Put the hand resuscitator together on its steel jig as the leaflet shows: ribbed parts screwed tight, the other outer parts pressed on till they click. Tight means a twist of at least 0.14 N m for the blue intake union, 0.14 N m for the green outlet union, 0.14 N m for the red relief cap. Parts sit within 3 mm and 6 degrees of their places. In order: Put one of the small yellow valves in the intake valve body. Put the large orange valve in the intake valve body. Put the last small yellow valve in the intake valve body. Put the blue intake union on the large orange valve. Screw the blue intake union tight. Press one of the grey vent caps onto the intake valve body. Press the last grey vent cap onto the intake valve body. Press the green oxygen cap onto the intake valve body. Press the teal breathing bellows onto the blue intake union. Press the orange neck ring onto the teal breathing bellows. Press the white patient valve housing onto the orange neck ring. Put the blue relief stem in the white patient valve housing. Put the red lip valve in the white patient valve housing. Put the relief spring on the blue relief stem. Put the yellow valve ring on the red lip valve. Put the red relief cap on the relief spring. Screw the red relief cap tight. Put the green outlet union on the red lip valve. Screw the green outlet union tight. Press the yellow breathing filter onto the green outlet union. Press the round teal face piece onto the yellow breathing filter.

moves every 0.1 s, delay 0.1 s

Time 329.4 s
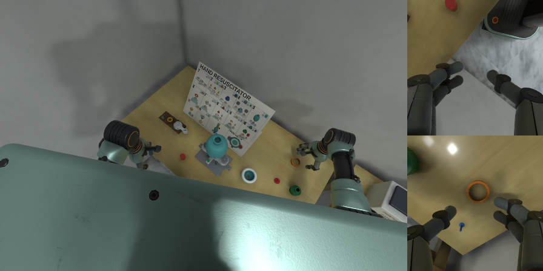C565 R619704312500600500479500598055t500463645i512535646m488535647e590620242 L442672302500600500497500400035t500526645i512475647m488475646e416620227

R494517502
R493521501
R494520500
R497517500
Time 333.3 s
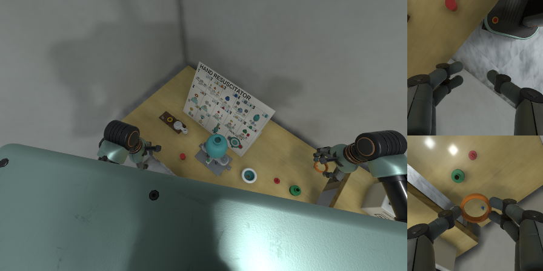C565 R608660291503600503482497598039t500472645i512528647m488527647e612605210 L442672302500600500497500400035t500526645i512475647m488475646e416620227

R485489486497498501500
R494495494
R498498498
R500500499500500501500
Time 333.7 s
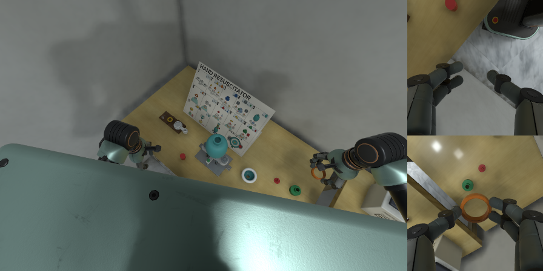C565 R601655285501600500479500598039t500472645i512528647m488527647e615601207 L442672302500600500497500400035t500526645i512475647m488475646e416620227

hold
hold
R499499500
hold
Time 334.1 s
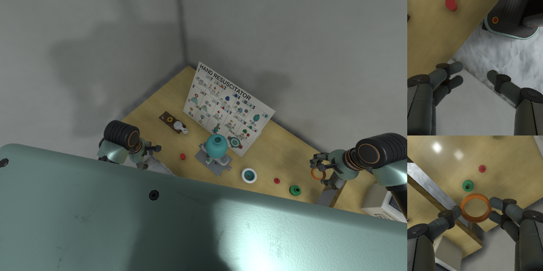C565 R601655284500600500479500598039t500472645i512528647m488527647e615600207 L442672302500600500497500400035t500526645i512475647m488475646e416620227

hold
B500503503
B501513512
B503527525
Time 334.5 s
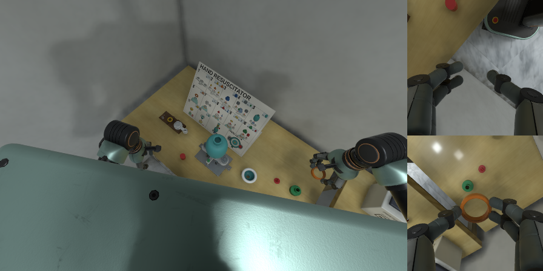C565 R601655285500600500479500598039t500472645i512528647m488527647e615600207 L442672302500600500497500400035t500526645i512475647m488475646e415620227

B504541538
B504552548
R493497502 B503559554
B503564560
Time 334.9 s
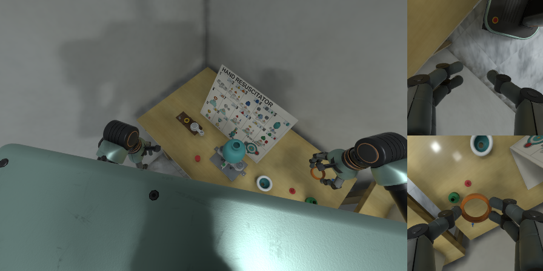C565 R600655285500600500479500598039t500472645i512528647m488527647e613601207 L441672302500600500497500400035t500526645i512475647m488475646e413620228

B503561558
B503557554
B503550548
B503538537
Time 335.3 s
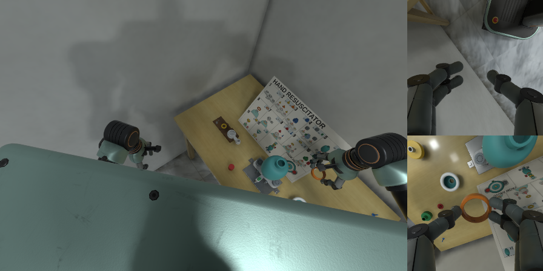C565 R601655284500600500479500598039t500472645i512528647m488527647e616600206 L442672302500600500497500400035t500526645i512475647m488475646e416620226

B502525524
B501512512
hold
hold
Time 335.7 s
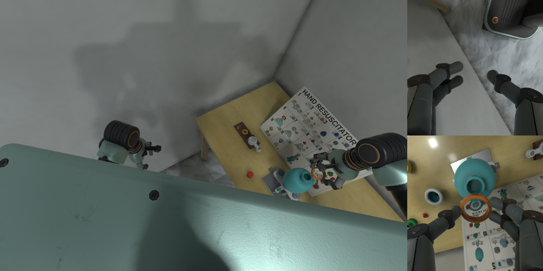C566 R602655284501600500479501598039t500472645i512528647m488527647e618600206 L443673301501600500497500400035t500526645i512475647m488475646e418620226

hold
hold
hold
hold
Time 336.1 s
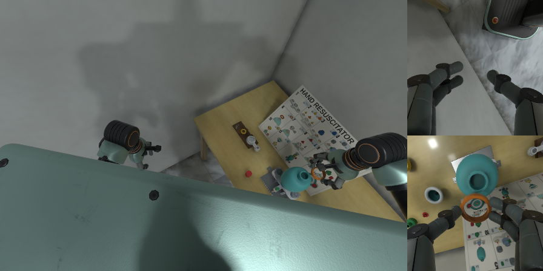C565 R601656285500600500479500598039t500472645i512528647m488527647e614600207 L441672302500600500497500400035t500526645i512475647m488475646e415620228

hold
hold
hold
hold
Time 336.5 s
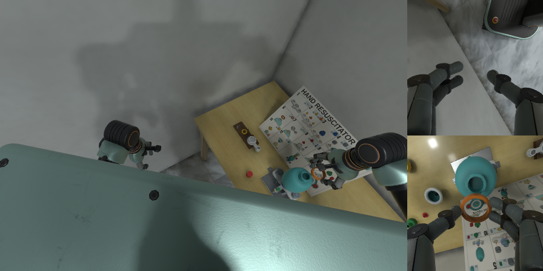C565 R601655285500600500479500598039t500472645i512528647m488527647e616600207 L442672302500600500497500400035t500526645i512475647m488475646e416620227

R490503498
R481508497
R480510497
R484510497
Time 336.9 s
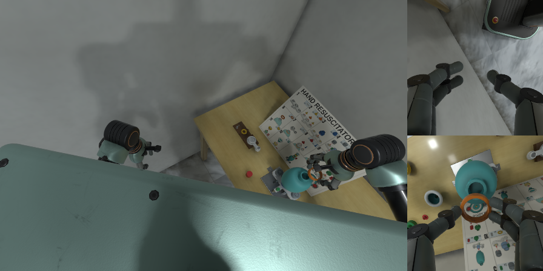C565 R597657284500600500479500598039t500472645i512528647m488527647e610605206 L442672302500600500497500400035t500526645i512475647m488475646e416620227

R491508498
R497506499
R500506499
R500507499
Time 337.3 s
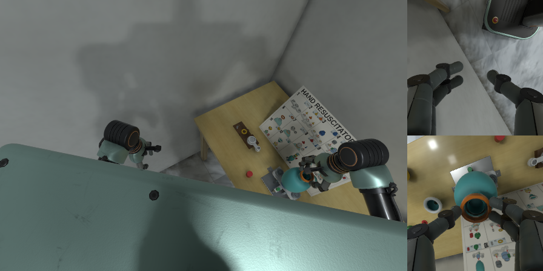C565 R593661284500600500479500598039t500472645i512528647m488527647e602612205 L442672302500600500497500400035t500526645i512475647m488475646e416620227

R500508500
R500508500
R499507500
R499507499
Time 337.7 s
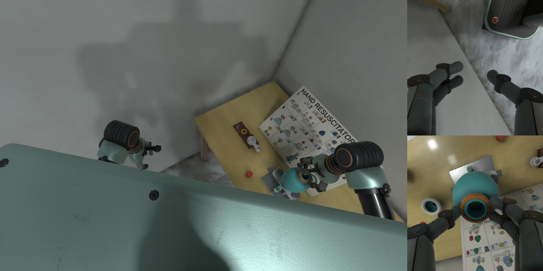C565 R594664284500600500479500598039t500472645i512528647m488527647e599613205 L442672302500600500497500400035t500526645i512475647m488475646e416620227

R500504499
R500501499
hold
hold
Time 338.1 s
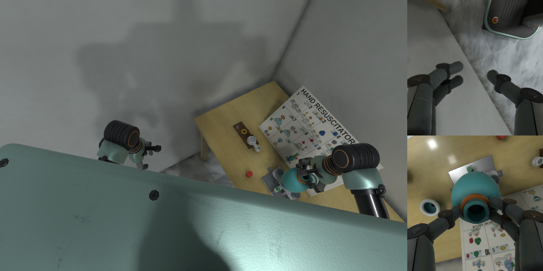C565 R594667283500600500479500598039t500472645i512528647m488527647e597614205 L442672302500600500497500400035t500526645i512475647m488475646e416620227

Rt500508498i500493498m500493498
R500498500t500503500i500498500m500498500
Rt500499500i500501500m500501500
R500498500t500498500i500502500m500502500
R499498499t500497500i500503500m500503500
R499496500t500496500i500504500m500504500
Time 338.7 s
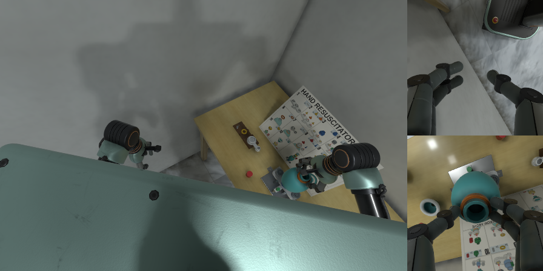C565 R594666284500600500479500598043t500470646i512530647m488529647e598614205 L442672302500600500497500400035t500526645i512475647m488475646e416620227

R500489501t500493500i500507500m500507500
R502479503501501500500
R503468507502504500500i500504500
R503463512503507501500
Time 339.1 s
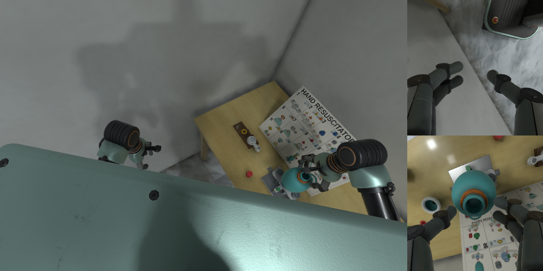C565 R594660285500600501480499598055t500463646i512536647m488535647e601612206 L442672302500600500497500400035t500526645i512475647m488475646e416620227

R504472519504512501500
R504487525505516501500
R503502528506518501500
R502513529505518500500
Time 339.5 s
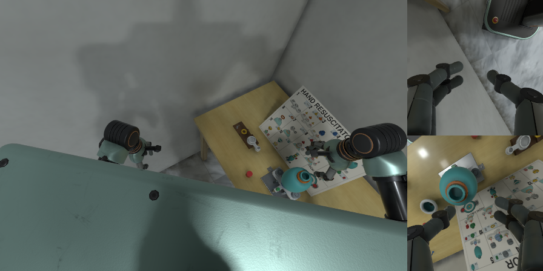C565 R596651294500600507499493600057t500463645i512537647m488536647e607609212 L442672302500600500497500400035t500526645i512475647m488475646e416620227

R499520530505518501500
R494525530504519501500
R489528531503519501500
R484529531501518502500
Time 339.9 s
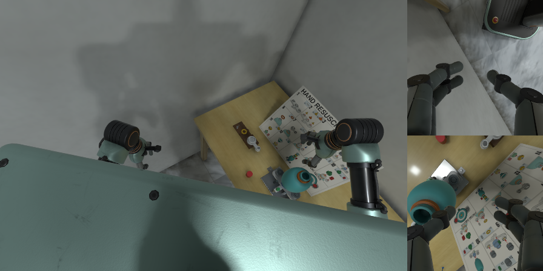C565 R595660307501599513526487596057t500462645i512537647m488536647e593620221 L442672302500600500497500400035t500526645i512475647m488475646e416620227

R478531532500519502500
R473531532499518502500
R468530532498517502500
R465529530497516502500
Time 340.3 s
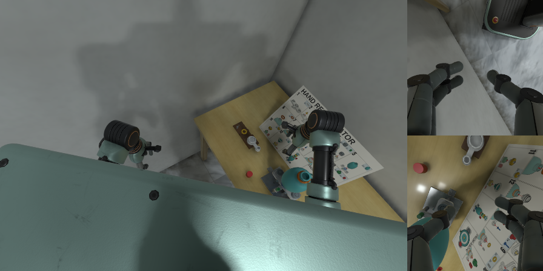C565 R585674321500599512551490585057t500462645i512537647m488536647e573626235 L442672302500600500497500400035t500526645i512475647m488475646e416620227

R464528528496516501500
R465528527496516501500
R470528524496517501500
R477527519497517501500
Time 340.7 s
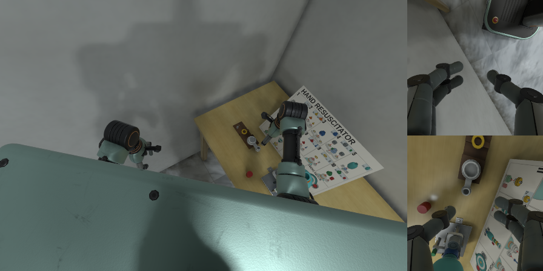C565 R571686333500600505570496571057t500462645i512537647m488536647e558625250 L442672302500600500497500400035t500526645i512475647m488475646e416620227

R483525514497516501500
R486521510497514500500
R492512504499508500500
hold
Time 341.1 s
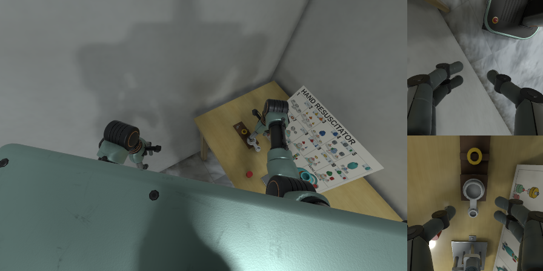C565 R563696339500600500584500554057t500462645i512537647m488536647e554621261 L442672302500600500497500400035t500526645i512475647m488475646e416620227

R501499499
R501498499500500500500
R501499499
R500501500t500504500i500496500m500496500
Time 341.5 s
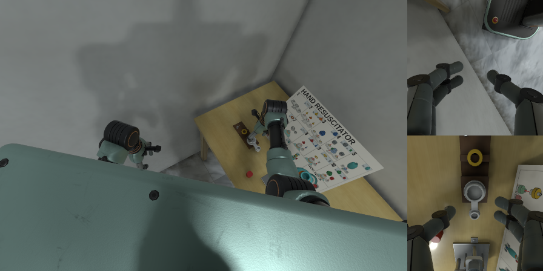C565 R563697339500600500584500554057t500462645i512537647m488536647e554620262 L442672302500600500497500400035t500526645i512475647m488475646e416620227

R499508501500503500500t500505500i500495500m500495500
R497515502500506500500t500505500i500495500
R497519502500507500500
R497519502500506500500t500501500i500499500m500499500
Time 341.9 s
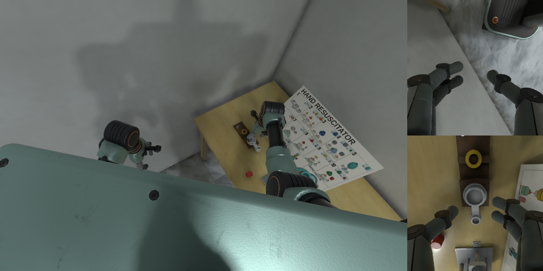C565 R563701339500600500587500549048t500467646i512532647m488532647e554619264 L442672302500600500497500400035t500526645i512475647m488475646e416620227

R499518501500504500500i500499500
R500516500
R500512499
R500506499
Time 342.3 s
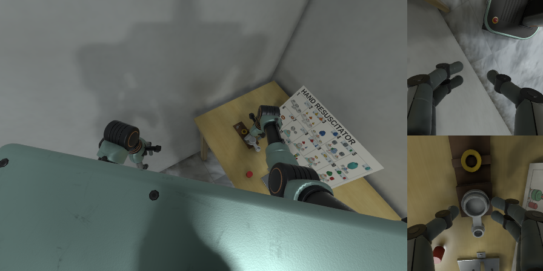C565 R562709340500600499590500545047t500467646i512531647m488531647e556617268 L442672302500600500497500400035t500526645i512475647m488475646e416620227

R500502499
R500500499
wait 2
Rt500509500i500491500m500491500
Rt500512500i500488500m500488500
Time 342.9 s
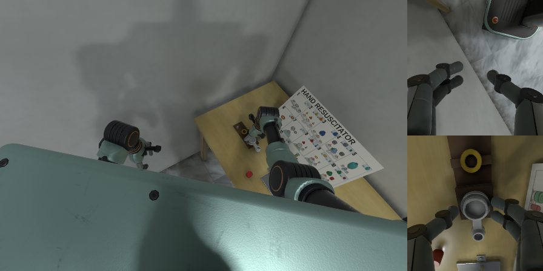C565 R562710340500600499589500545047t500468646i512531647m488531647e556616270 L442672302500600500497500400035t500526645i512475647m488475646e416620227

Rt500504499i500497499m500497499
Rt500512496i500490497m500491497
Rt500523491i500482494m500484494
Rt500529487i500477492m500477492
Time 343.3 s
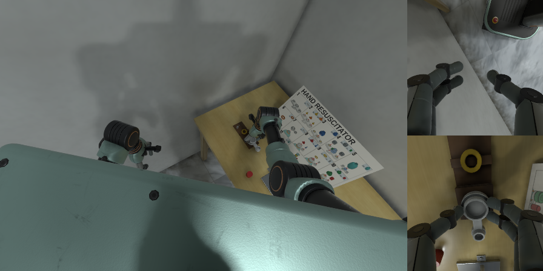C565 R562711340500600499589500545032t500476645i512524646m488524646e556616270 L442672302500600500497500400035t500526645i512475647m488475646e416620227

R501495499t500527488
R502487499501501500500t500527488i500476491m500475491
R512481496501503500500t500526489i500475491
R527479493501507500500
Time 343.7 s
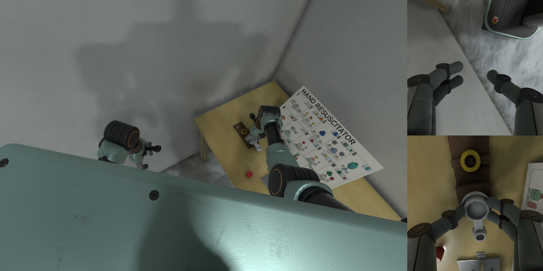C565 R563707340500600500590500544030t500478644i512525647m488525647e556617268 L442672302500600500497500400035t500526645i512475647m488475646e416620226

R541479489502510499500
R547478486503511499500
R547475483503510499500
R545472481503509499500
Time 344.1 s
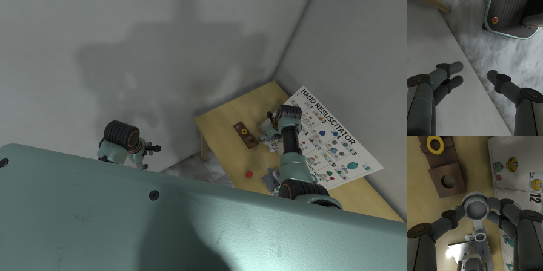C565 R580698336501600504595498531030t500478644i512525647m488525647e562622259 L442672302500600500497500400035t500526645i512475647m488475646e416620227

R541468478504507499500
R538465476504506499500
R533463474504505498500
R529462472503503498500
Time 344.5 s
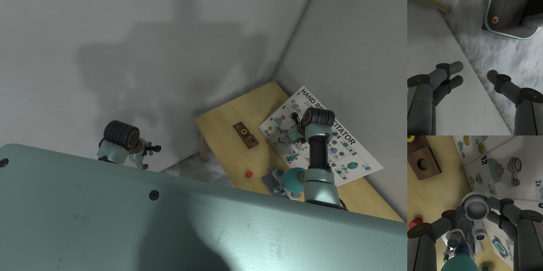C565 R597684327504600509598495521030t500478644i512525647m488525647e575624245 L442672302500600500497500400035t500526645i512475647m488475646e416620227

R524461470503500498500
R518459467503498498500
R511460464502497498500
R505461461500495498500
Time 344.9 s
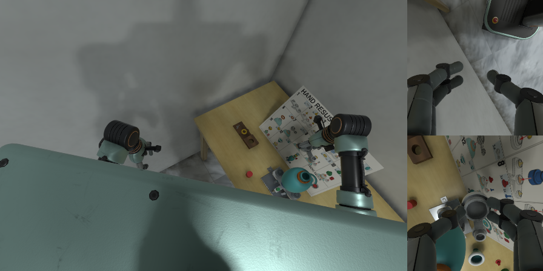C565 R606667314507599514597490521030t500478644i512525647m488525647e589622229 L442672302500600500497500400035t500526645i512475647m488475646e416620227

R498464458498492499500
R492467455497490500500
R487475454495490502500
R483480453492490503500t500525489m500474489
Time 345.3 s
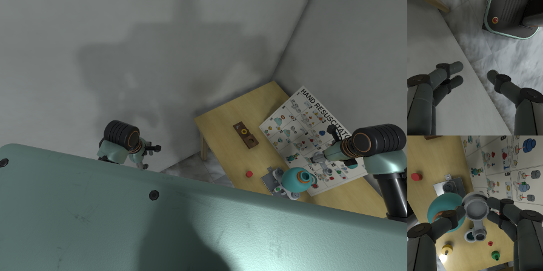C565 R604653296507599513594489532030t500478644i512524647m488525647e608609213 L442672302500600500497500400035t500526645i512475647m488475646e416620227

R482486457491492504500
R483492464491494504500
R487498476493496504500
R493503489
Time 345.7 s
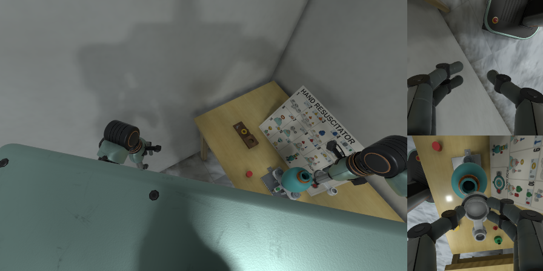C565 R597648279502600501590498543030t500478644i512524647m488525647e625586205 L442672302500600500497500400035t500526645i512475647m488475646e416620227

R498505497
hold
hold
hold
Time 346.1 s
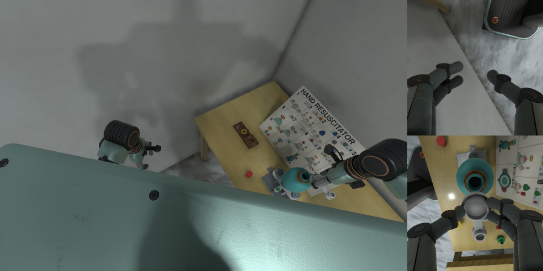C565 R596650277500600500590500544030t500478644i512524647m488525647e625586204 L442672302500600500497500400035t500526645i512475647m488475646e416620227

hold
Rt500524490i500475490
R500499500
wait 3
R496502505501500498500
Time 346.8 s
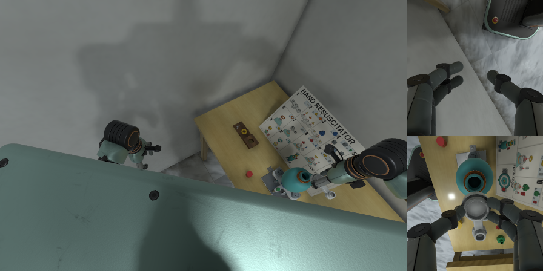C565 R596650278500600500590500544030t500478644i512524647m488525647e625586204 L442672302500600500497500400035t500526645i512475647m488475646e416620227

R493505511501500497500
R490507513501501496500
R491508511502501495500
R492508508502501496500
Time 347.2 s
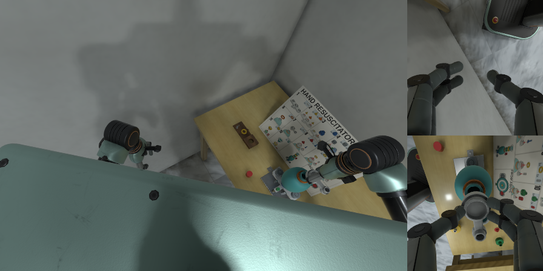C565 R594653282504600501590496543030t500478644i512524647m488525647e611604205 L442672302500600500497500400035t500526645i512475647m488475646e416620227

R496507503
R499506500500500499500
R501506499
R500507499
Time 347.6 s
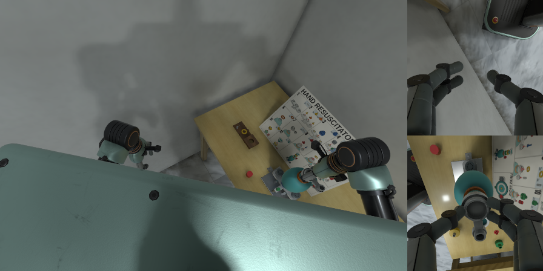C565 R593656284507600502590493543030t500478644i512524647m488525647e600613205 L442672302500600500497500400035t500526645i512475647m488475646e416620227

R500507499
R499507499
R499506500
R499504500
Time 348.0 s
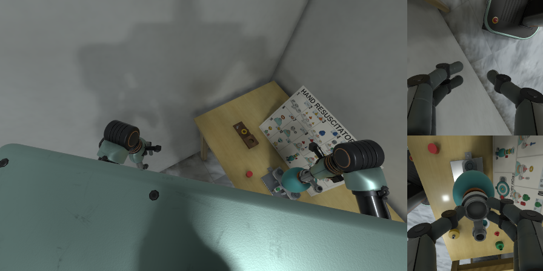C565 R593659284507600502590493543030t500478644i512524647m488525647e597614205 L442672302500600500497500400035t500526645i512475647m488475646e416620227

R500503499
hold
hold
hold
R500501499500500500500t500512496i500487496m500486495
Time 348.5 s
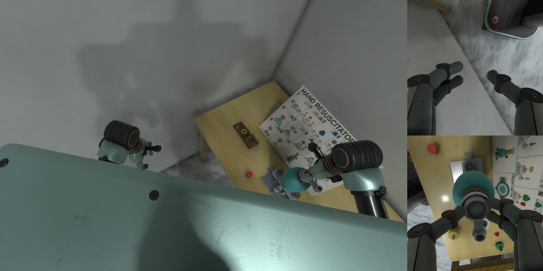C565 R593659284507600503590492543030t500478644i512524647m488525647e596615205 L442672302500600500497500400035t500526645i512475647m488475646e416620227

R499499499t500500501i500499500m500499500
R499498500500499500500t500498500i500502500m500502500
R500498500t500497500i500503500m500503500
R500498500t500497500i500504500m500504500
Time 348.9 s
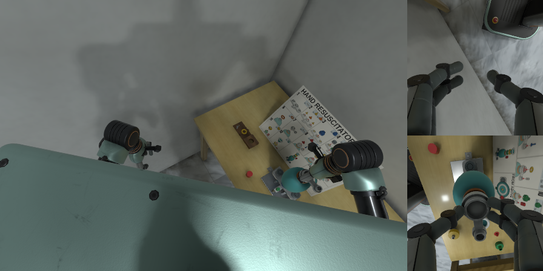C565 R592659284507600502590493544034t500476645i512526647m488526647e596615205 L442672302500600500497500400035t500526645i512475647m488475646e416620227

R500496499t500493500i500506500m500506500
R500489500
R502483501500499500500t500495501
R513482506499494500500t500497501i500501500
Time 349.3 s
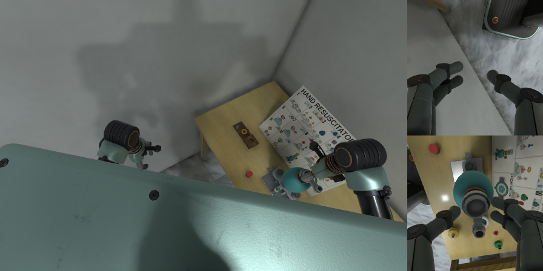C565 R593656284507600503590492544045t500469645i512531647m488531647e598614205 L442672302500600500497500400035t500526645i512475647m488475646e416620227

R526485510497489501500
R539492514496486503500
R546499514497485504500
R548508508499485504500
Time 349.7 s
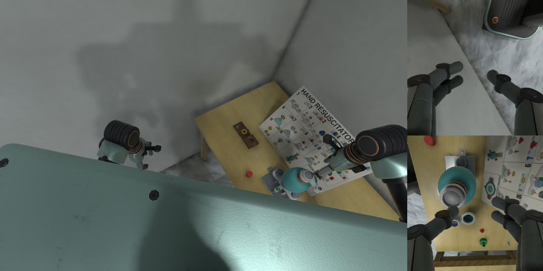C565 R605651288505600499581497558048t500467646i512532647m488532647e613604210 L442672302500600500497500400035t500526645i512475647m488475646e416620227

R544518499500485503500
R532530487501487502500
R520537479501489501500
R513541477501491500500
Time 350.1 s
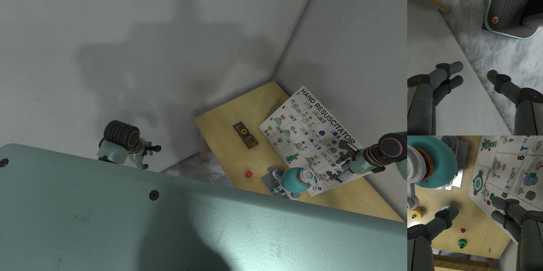C565 R621661287500600499568500573048t500467646i512532647m488532647e623591210 L442672302500600500497500400035t500526645i512475647m488475646e415620227

R509541481501493500500
R504536488501495500500
R500527494
R498514498
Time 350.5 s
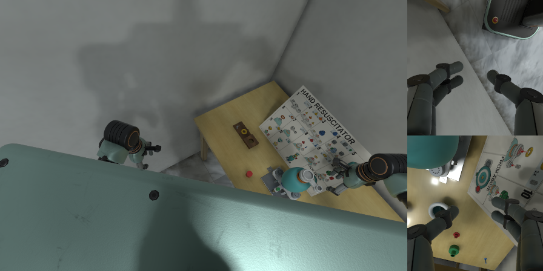C565 R625677281499600500561500579048t500467646i512532647m488532647e618595205 L442672302500600500497500400035t500526645i512475647m488475646e415620227

R498505499500500499500
hold
hold
hold
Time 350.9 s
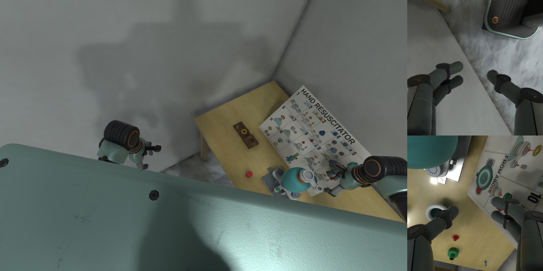C565 R624680280500600500561500579048t500467646i512532647m488532647e616599204 L442672302500600500497500400035t500526645i512475647m488475646e416620227

B499493496
B496480490
B493465484
B490453478
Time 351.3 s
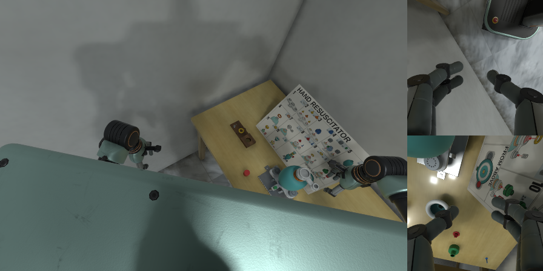C566 R626679279501600500561499579048t500467646i512532647m488532647e617599204 L443673301501600500497500400035t500526645i512475647m488475646e417620226

B489445474
B488439471
B487439471
B487442472
